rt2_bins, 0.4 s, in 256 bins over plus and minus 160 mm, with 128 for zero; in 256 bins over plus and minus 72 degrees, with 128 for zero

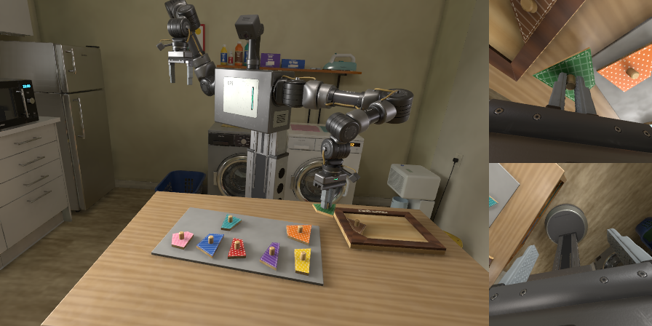R 360 -140 473, 0 0 -100, 0 -100 0, 110. L 233 531 90, 0 -1 -100, 94 -33 0, 14. Base. Camera 1127 900 543, -72 -62 -32, -66 75 5

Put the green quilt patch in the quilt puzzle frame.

0 128 128 128 128 128 128 0 60 173 128 128 127 119 254 128 128 128
